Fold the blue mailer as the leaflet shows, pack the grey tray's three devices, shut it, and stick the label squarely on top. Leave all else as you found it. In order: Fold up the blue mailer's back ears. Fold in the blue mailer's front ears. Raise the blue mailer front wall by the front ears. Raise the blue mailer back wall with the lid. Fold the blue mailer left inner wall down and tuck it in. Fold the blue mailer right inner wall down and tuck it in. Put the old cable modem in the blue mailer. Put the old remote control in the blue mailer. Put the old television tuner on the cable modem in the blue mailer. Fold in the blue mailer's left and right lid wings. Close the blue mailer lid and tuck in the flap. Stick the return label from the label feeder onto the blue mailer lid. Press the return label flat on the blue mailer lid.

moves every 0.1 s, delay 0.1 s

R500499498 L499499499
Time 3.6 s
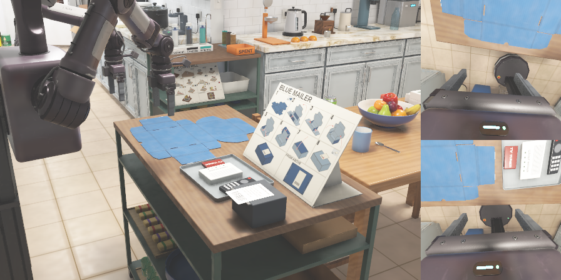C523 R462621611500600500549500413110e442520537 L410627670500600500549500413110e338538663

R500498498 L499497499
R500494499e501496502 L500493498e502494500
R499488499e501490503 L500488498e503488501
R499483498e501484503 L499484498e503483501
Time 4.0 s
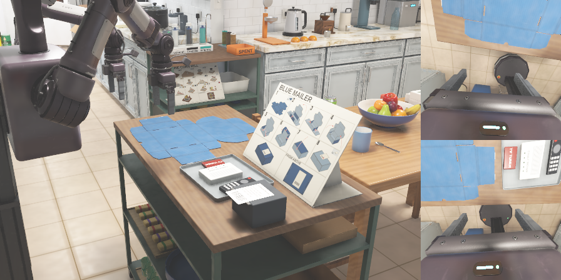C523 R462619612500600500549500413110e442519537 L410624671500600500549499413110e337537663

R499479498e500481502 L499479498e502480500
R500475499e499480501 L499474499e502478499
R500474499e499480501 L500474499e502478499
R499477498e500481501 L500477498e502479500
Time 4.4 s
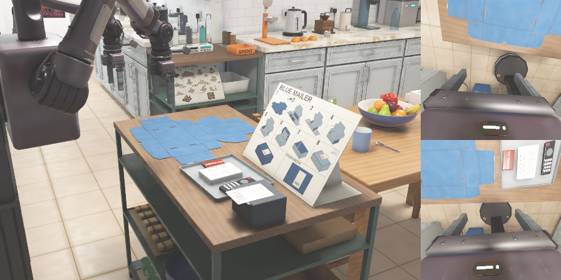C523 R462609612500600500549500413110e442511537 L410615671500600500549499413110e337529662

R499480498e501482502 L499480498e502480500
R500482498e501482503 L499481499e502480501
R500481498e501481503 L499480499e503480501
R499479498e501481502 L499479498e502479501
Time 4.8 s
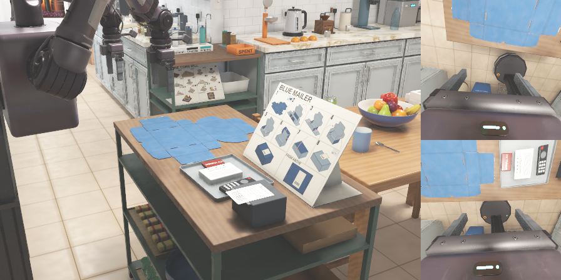C523 R462600611500600500549500413110e442501537 L410606671500600500549500413110e337520662

R499478499e501481502 L500479498e502479500
R499480498e501482503 L500480498e503480501
R499481498e500482503 L499480498e502480501
R500480498e500482503 L499479499e502480500
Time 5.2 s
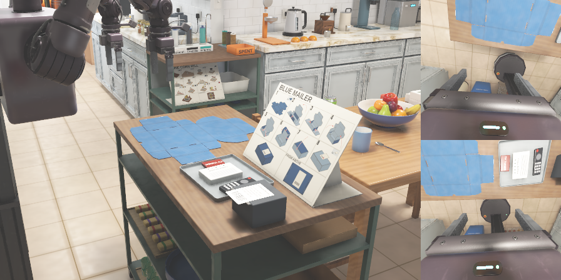C523 R462590611500600500549500413110e442490537 L410595670500600500549500413110e337509662

R500481499e501482503 L499481499e502480501
R499480499e501481503 L499480498e503479501
R499479498e501481502 L500479498e503479501
R499479498e501481502 L500479498e503480500
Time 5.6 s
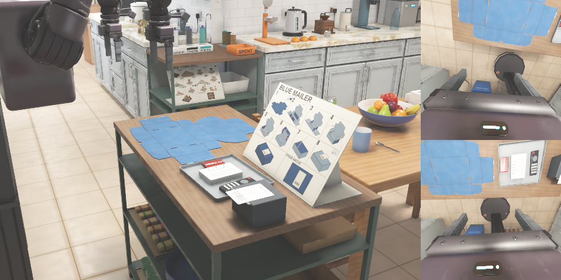C523 R462581612500600500549500413110e442481537 L410587671500600500549499413110e337499662

R500479498e500482502 L499479498e502480500
R500480498e500482502 L499479498e502480500
R499482498e502483503 L499482498e503481501
R499487498e503484505 L499486499e503482503
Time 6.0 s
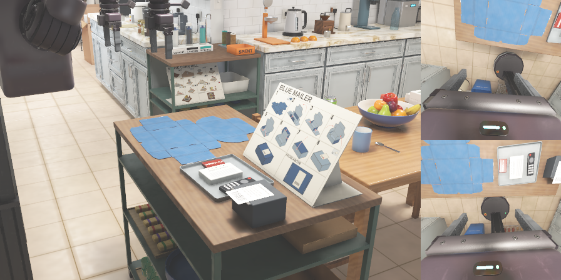C523 R462572612500600500549500413110e442472537 L410578670500600500549500413110e337491662

R499492498e502490505 L499492499e503488502
R500497499 Le503496501
L500498498
hold
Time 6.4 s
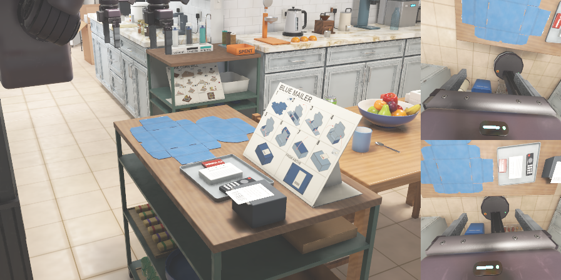C523 R462571612500600500549500413110e442470537 L410576671500600499549499413110e338488663

hold
hold
L499499498 B500501500
B501505499
B503512499
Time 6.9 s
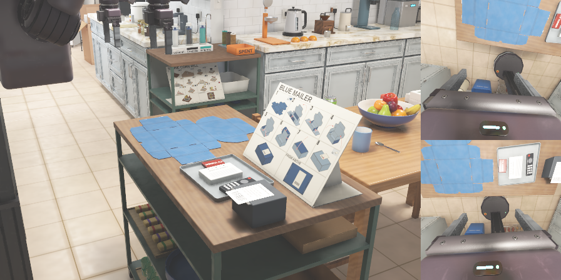C523 R462571612500600500549500413110e442470537 L410576671500600500549500413110e337488663

B505520498
B506528497
B507534496
B509539496
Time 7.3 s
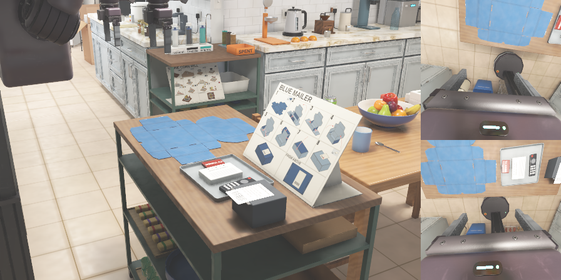C523 R460571620500600500548500412110e439470549 L409576680500600500548500412110e335488675

B510544496
B510547495
B511550495
B511551495
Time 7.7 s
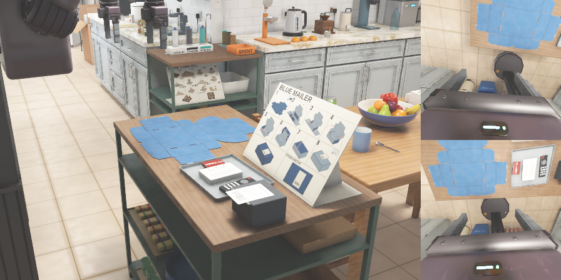C523 R455571640500600500547500412110e432470569 L404576700500600499547499412110e331488696

B511551494
B511551494
B511549495
B510546496
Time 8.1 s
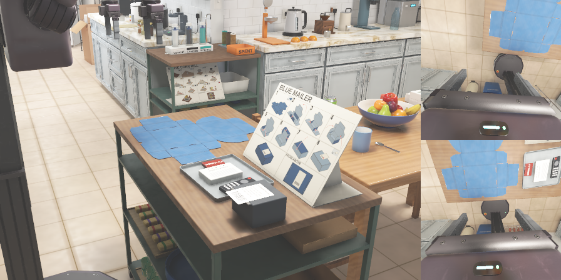C523 R450571658500600500546500411110e428470585 L401576719500600499546499411110e328488714

B509542496
B508537496
B507530496
B506524497
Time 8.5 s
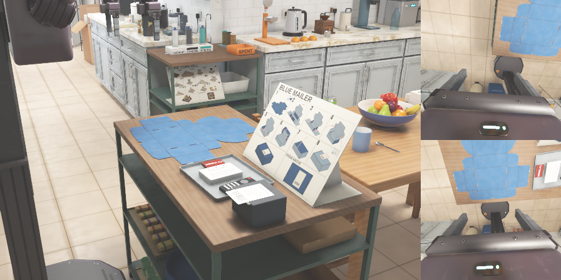C523 R445571678500600500544500410110e422469605 L397576739500600499544499410110e324488736

B504517498
B502509499
hold
hold
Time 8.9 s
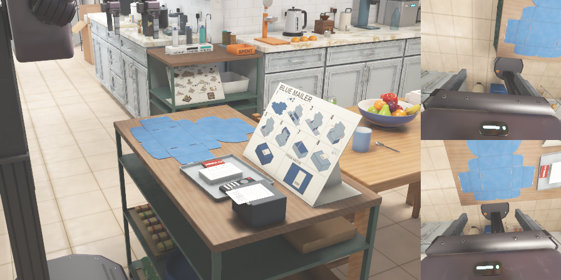C523 R445571684500600500544500410110e420469609 L396576745500600499544499410110e323488741

hold
hold
hold
R499500501
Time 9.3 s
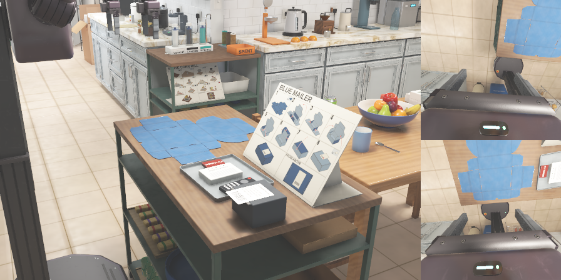C523 R445570682500600500544500410110e420470610 L396576744500600500544500410110e323488741

hold
L501499499500501499500
L504500501501501497500
L506501504501501495500
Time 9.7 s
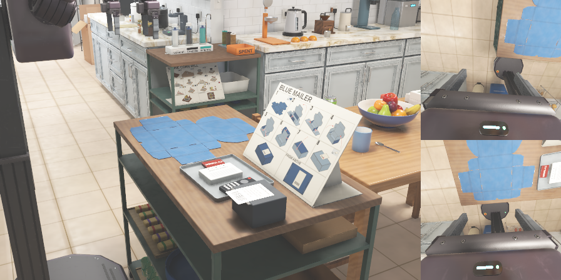C523 R444571683500600500544500410110e420470610 L397576746501600499543499410110e322489742

L507503508501503494500e496512507
L509505512502503493500e496516509
L511506515503503492500e495518510
L513506517503503491500e494520510
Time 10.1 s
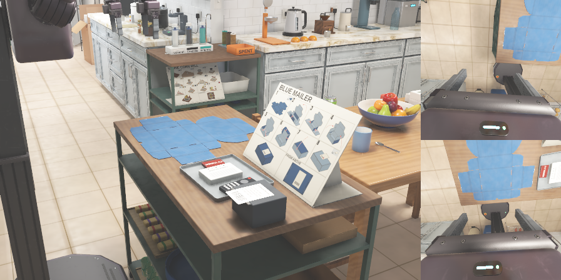C523 R445571683500600500544500410110e420470610 L400578749509600501540497408110e320493744

L515507518504503490500e492523510
L516508519505504489500e492527510
L516510521506503488500e491531510
L516512523506502489500e492534510
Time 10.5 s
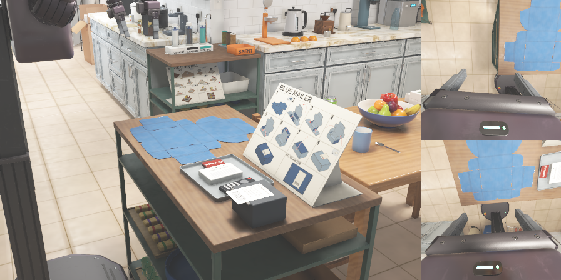C523 R445571683500600500544500410110e420470610 L407582759525597506535497406110e316504748

L515514524507502489500e495538509
L515517525508502490500e494539507
L515519524509501491500e496541505
Re500502502 L513523522509499492500e499546503
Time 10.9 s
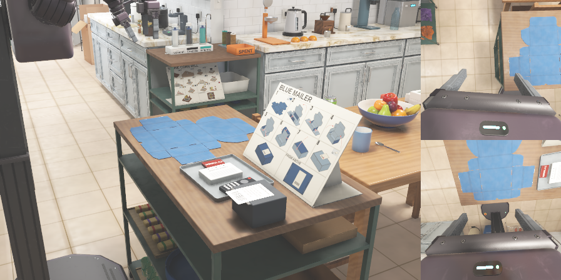C523 R444571683500600500544500410110e420470610 L414588770541590515531502405110e313521752

Re501500503 L512525519510499494500e501548501
L511529516510499496500e504550498
L511532512510498498500e507550496
L510535507509498500500e510552492
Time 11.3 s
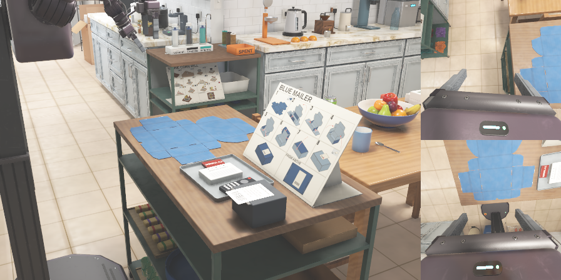C523 R445570683500600500544500410110e421469610 L421600780548583528533512406110e313542753

L511535501508498502500e514553489
L512535496508498503500e518551485
L515533492507498504500e521548483
L517530490505498504500e524545480
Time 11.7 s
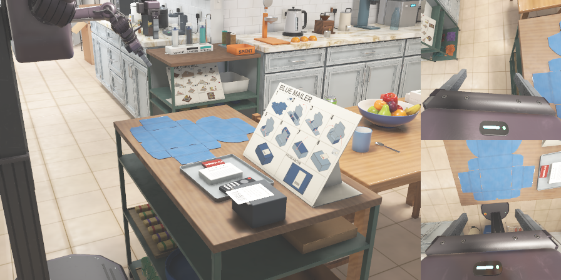C523 R445571683500600500544500410110e420470610 L426617782545580539535525410110e319564748

L519526490503497504500e527541478
L521522490501496503500e529537477
L523518491499495502500e531533476
L523517491497494502500e532528475
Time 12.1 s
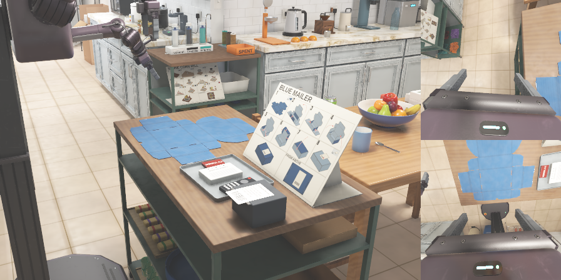C523 R445571683500600500544500410110e420470610 L435629778538581544537531412110e330582739

L522516489495493501500e533523474
L521517486494494502500e532519474
L520517483492495502500e533515475
L519518479491496503500e532512476
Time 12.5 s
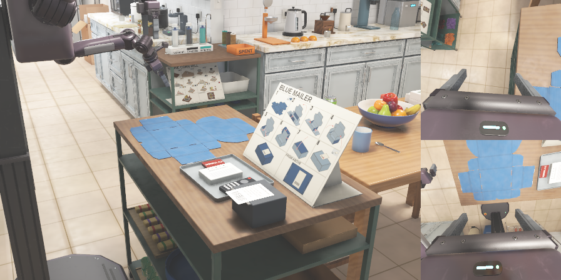C523 R445571683500600500544500410110e420469610 L445638774531586541544525414110e344594727

L517518475491497504500e530509476
L516516471491498504500e528506477
L514515469491499504500e526503478
L513514468491500504500e524501480
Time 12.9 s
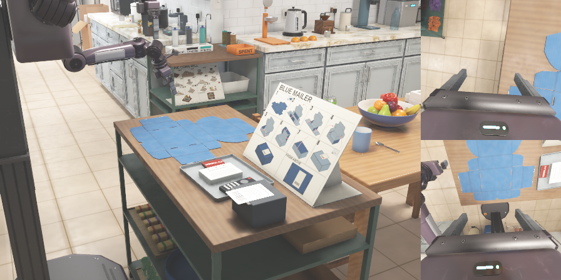C523 R445571683500600500544500410110e420470610 L454646764524593529547515413110e357598716

L512512468491501504500e522500482
L510509470492502503500e519499485
L508507472493502503500e516498487
L507505476495501503500e514498489
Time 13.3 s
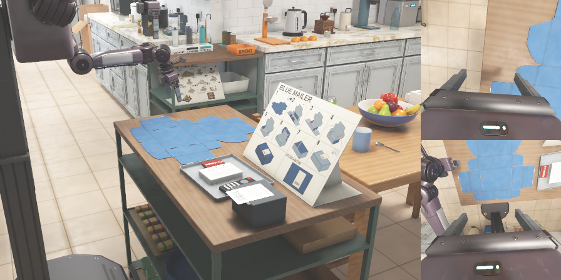C523 R445571683500600500544500410110e420470610 L460653749519597514545504411110e368599706

L505504481496501502500
L503502485497501501500
L501500491498501501500
hold
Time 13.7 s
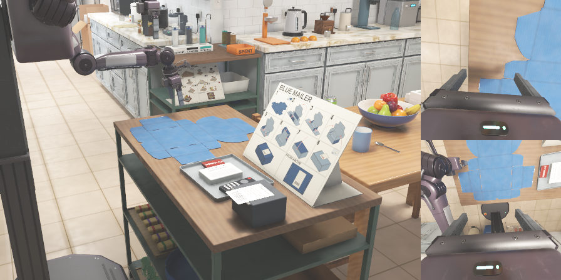C523 R445571683500600500544500410110e420470610 L463654741516598508544500410110e371599703

L499499498
hold
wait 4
L499498498
hold
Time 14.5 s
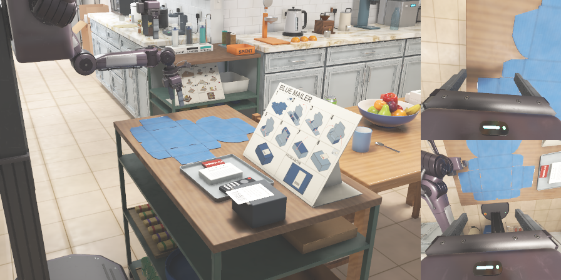C523 R445571683500600500544500410110e420470610 L463654741516599507543500410110e371599702

hold
hold
R499499499
R497500500501499501500
R493503502502499503500
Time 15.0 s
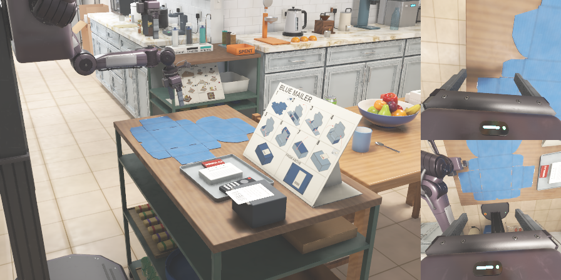C523 R444571683499600500544500410110e421470610 L463654741516599507543500410110e371599702

R490505505503498504500
R486506508504497506500
R482507510505496508500
R479506512506496509500
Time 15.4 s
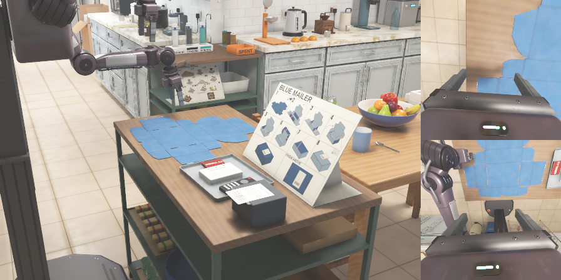C523 R438574687490599505548510413110e426472609 L463654741516599507543500410110e371599702

R476506514507496510500
R473505516508496512500
R470503518510496514500
R469500520512496515500
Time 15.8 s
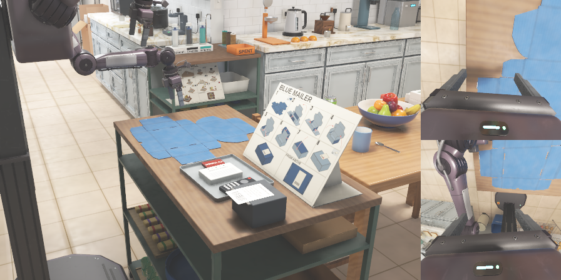C523 R426576695471594516549529418110e435478608 L463654741516598507543500410110e371599702

R469496521513498516500
R469492523513500517500
R471488524513503518500
R474484525513507519500e529535493
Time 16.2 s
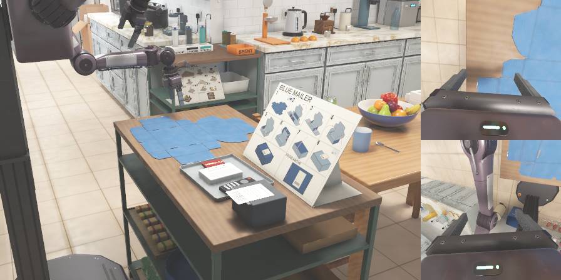C523 R413573706448579533538556426110e446489606 L463654741516599507543500410110e371599702

R480480527511512520500e528539492
R487477528509517522500
R495476529506521525500
R504475530503525528500e519544493
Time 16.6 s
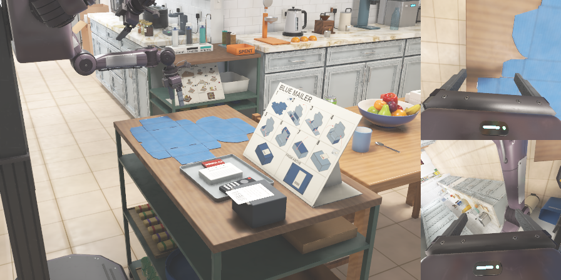C523 R407565717437557553504571430110e455502604 L463654741516599507543500410110e371599702

R514475529500529530500e517548491
R525478527497531533500e513549491
R536481523496533536500e509548490
R546486518495534539500e506549487
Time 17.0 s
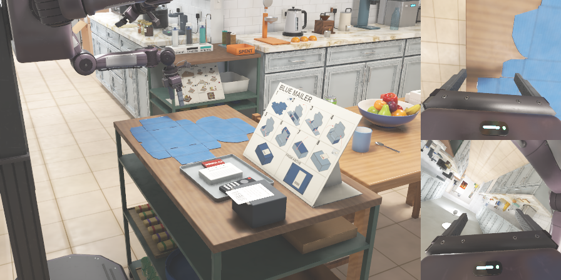C523 R418554732450527583434550444110e463526599 L463654741516599507543500410110e371599702

R555492512495533542500e502551488
R562499506495533544500e498551488
R567507500495534545500e495546488
R570516493495535547500e491547489
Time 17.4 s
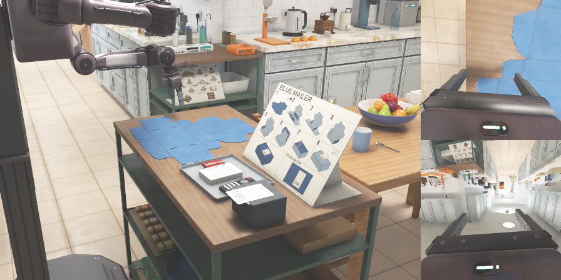C523 R445554736486514598402487488110e463548592 L463654741515599507543500410110e371599702

R571523485497535548500e488545489
R570532477498536548500e485543491
R566540470499536548500e482541493
R561548462501537547500e479539494
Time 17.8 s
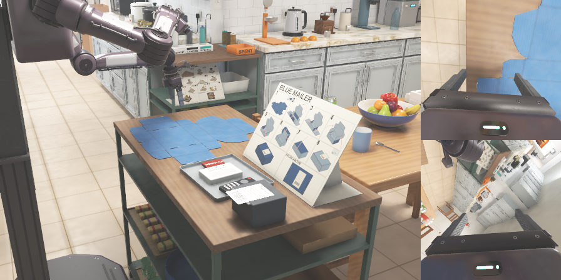C523 R477568727527525593445425536110e456567587 L463654741516599507543500410110e371599702

R556553455502538545500e478536494
R551557448503539543500e477533496
R546557442504540540500e477530497
R542555438505542538500e477526500
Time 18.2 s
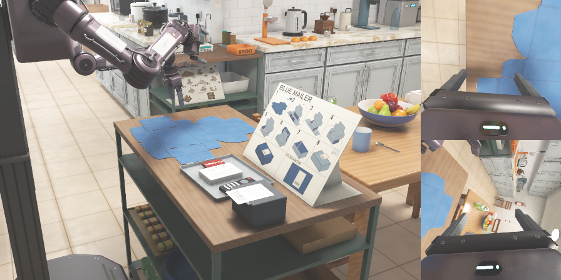C523 R499590708550547573518412544110e449580584 L463654741516599507543500410110e371599702

R538551437507543534500
R533547439508543530500 L499499499
R526542442508541528500
R519538447508539525500
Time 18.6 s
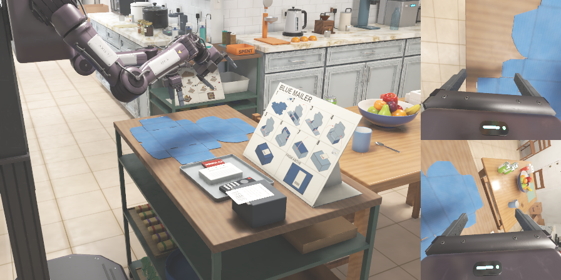C523 R516614680558570542576436502110e438590583 L463654741516599508543500410110e371599702

R512537452508537522500
R506536457507534521500
R500534462506531520500e493503512
R495533467506529518500
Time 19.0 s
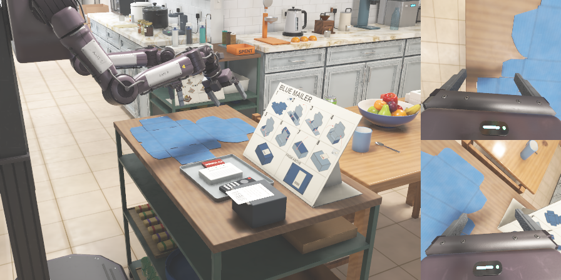C523 R521631659547586520581468451110e430596588 L463654741516599508543500410110e371599702

R490532471504526516500
R486529476503523515500
R486525480503520514500
R485523483502516512500
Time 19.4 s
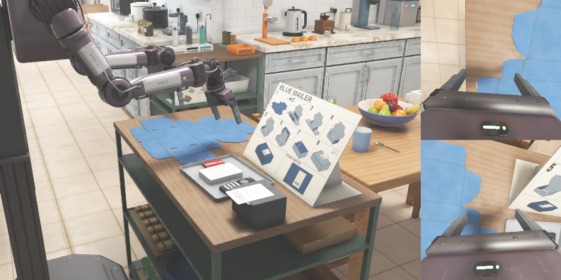C523 R517647646528596510558492419110e425598592 L463654741516599508543500410110e371599702

R486519486501513510500
R488514490500510508500
R490510493500507505500
R494505496500504503500
